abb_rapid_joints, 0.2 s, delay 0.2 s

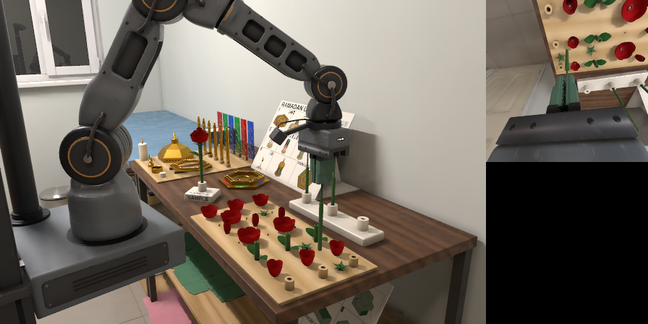R joints 34 21 104 -1 55 -27, 426 -250 218, 0 -1 -100, 12 99 -1, 3. Torso joints 586. Base. Camera -167 -760 476, 58 76 -28, 79 -61 -2
MoveAbsJ [34.1,21.1,103.9,-0.7,55.0,-26.8], vmax, fine, tool0;
g_MoveTo 2.9;
Set_torso [586.0];
Set_base [0.0,0.0,0.0];

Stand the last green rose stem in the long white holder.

MoveAbsJ [26.7,33.5,82.7,-0.4,63.5,-19.6], vmax, fine, tool0;
g_MoveTo 0.0;
